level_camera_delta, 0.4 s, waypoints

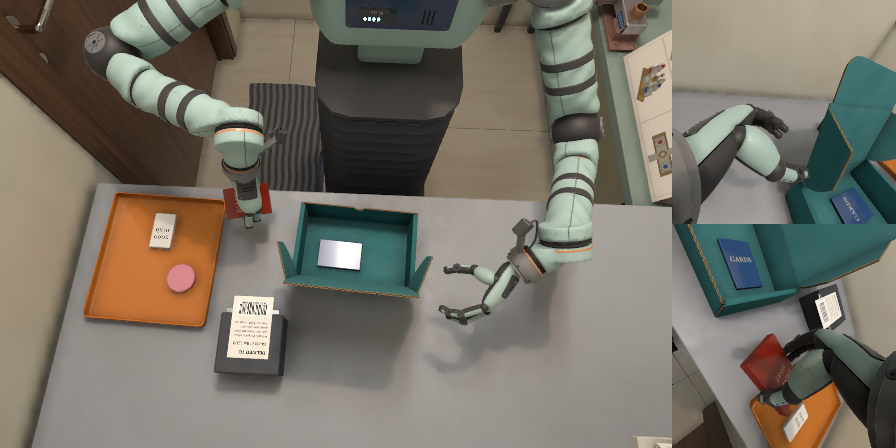R -186 817 339, -28 91 29, 16 34 -93, 56, tips 13 5 105, 18 73 105, 3 74 105. L 181 765 150, -86 47 18, 16 -10 98, 54, tips 13 -6 104, 18 -72 105, 4 -73 105. Base. Camera 1779, -1 94 33, 100 1 0

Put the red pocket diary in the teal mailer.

R639499501475522506486t501521498i500486499m500493499 L501500500500500500501t500500500i500500500m500499500 B500500500
